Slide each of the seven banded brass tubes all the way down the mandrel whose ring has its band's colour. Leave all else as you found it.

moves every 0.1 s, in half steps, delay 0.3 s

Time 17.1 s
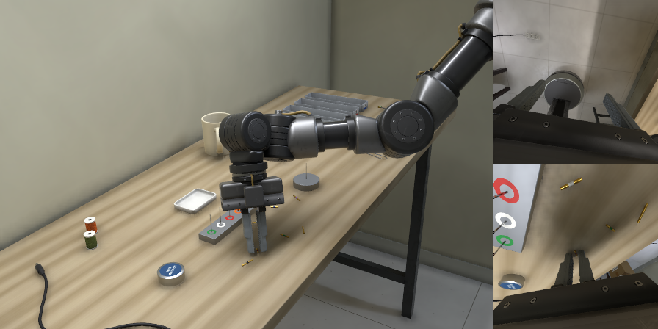C525 R498636449506593463598500517012e567591479 L605584395500600500421500561110e664484391

hold
hold
hold
hold
hold
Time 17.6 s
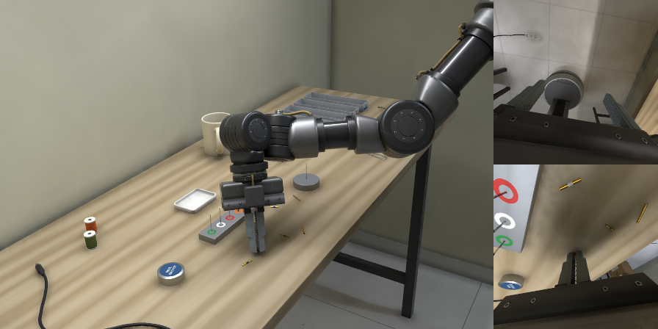C525 R498636449506593463598500517002e567591479 L605584395500600500421500561110e664484391

R500484500500500500497
R499462502503498505500
R498430506508492517500
R497408512515484527500
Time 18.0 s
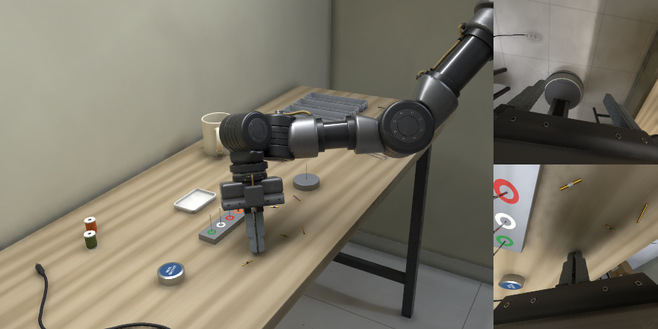C525 R498636449506593463598500517003e567591479 L605584395500600500421500561110e664484391

R493420519526476541500
R488448528536470554500
R481478538544466558500
R475496545550464558500
